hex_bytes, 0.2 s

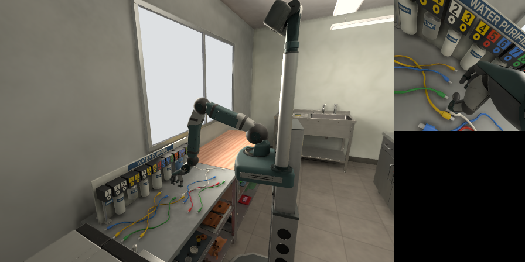R -165 677 1134, -11 98 -15, -79 1 61, 16, tips 17 25 106, 17 69 107, 6 43 75. Base. Camera 768, -1 25 97, 100 4 0

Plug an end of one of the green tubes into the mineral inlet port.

7F57FF843800800800D4E800800800800800800800800800800800800
